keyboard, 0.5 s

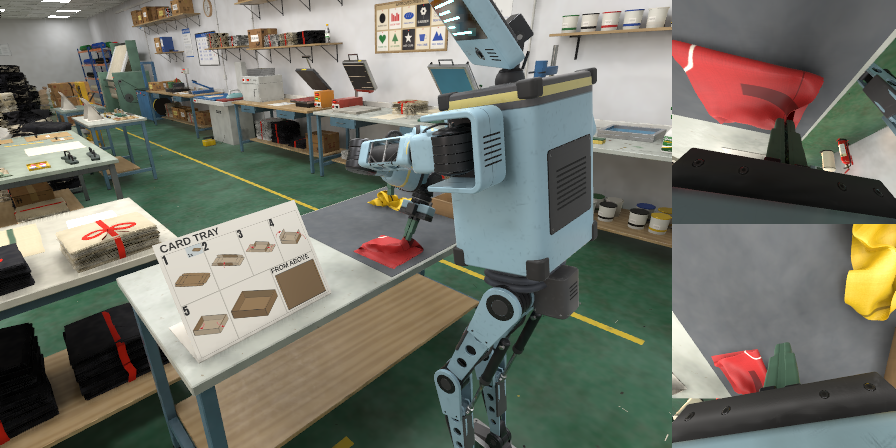R 193 537 1546, -8 98 -17, 76 17 63, 0. L 217 608 1273, -38 86 -33, 66 0 -75, 2. Base. Camera 1474, -2 40 92, 100 5 0

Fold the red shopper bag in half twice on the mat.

L> d4 f13 w22 i6 q7 l2 z3
